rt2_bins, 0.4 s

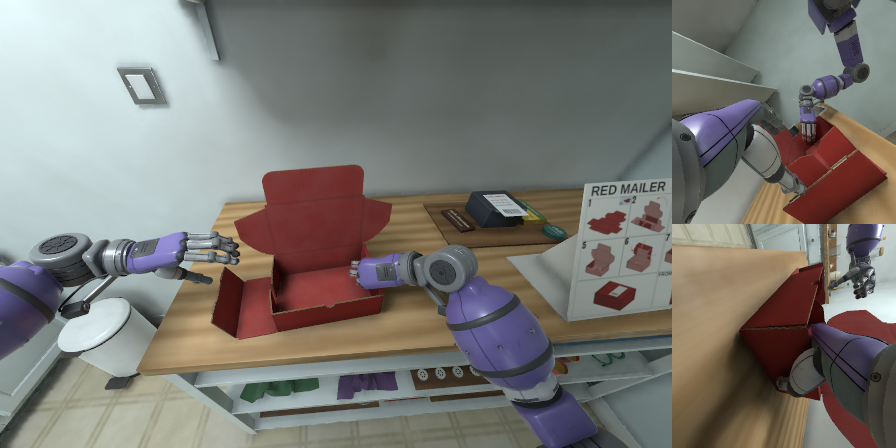R 505 -113 29, 67 1 -74, -6 100 -4, 5, tips 12 38 123, 20 57 124, 4 59 123, -13 58 122. L 462 208 131, 21 -67 -72, 3 74 -67, 85, tips 15 3 125, 22 -97 126, 4 -96 126, -13 -97 122. Base. Head -4 40. Camera 161 -6 488, 76 -5 -64, -7 -100 0

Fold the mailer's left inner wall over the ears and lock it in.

0 128 128 128 128 128 128 254 128 128 128 128 128 128 128 128 128 128 128 128 128 121 97 119 126 127 0 128 133 127 128 123 127 128 123 128 128 123 128 128 128 128 128 128
